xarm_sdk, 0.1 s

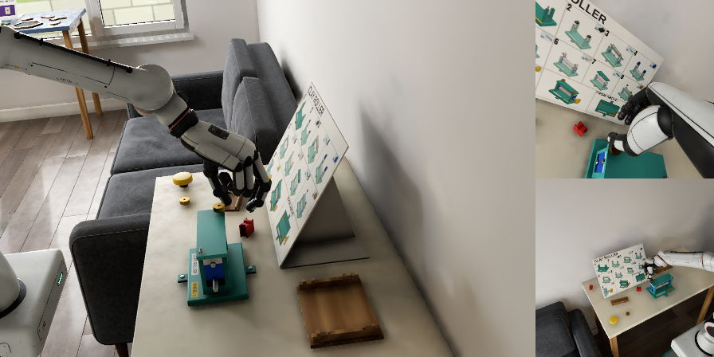R 608 61 134, 4 -1 -100, 96 -27 4, 36, tips 36 36 177, 34 93 178, 9 93 178, -14 57 94, -30 55 84. Base. Camera 595 -1031 730, 6 89 -45, 99 -11 -8
arm.set_servo_cartesian([608.2, 60.8, 134.1, 177.8, -0.2, 74.3])
arm.set_gripper_position(223)
arm.move_thumb(36.1, 35.9, 177.1)
arm.move_index(33.8, 93.0, 178.1)
arm.move_middle(9.2, 93.0, 177.7)
arm.move_ring(-14.1, 57.0, 93.9)
arm.move_little(-30.1, 55.3, 84.3)
base.move(0.0, 0.0, 0.0)

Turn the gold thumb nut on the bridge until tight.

arm.set_servo_cartesian([600.0, 44.0, 134.4, 177.3, 0.0, 74.7])
arm.set_gripper_position(169)
arm.move_thumb(22.1, 44.9, 175.1)
arm.move_middle(9.2, 92.6, 177.7)
arm.move_ring(-14.1, 57.2, 93.4)
arm.move_little(-29.7, 55.2, 84.3)
base.move(0.2, -0.2, -0.1)
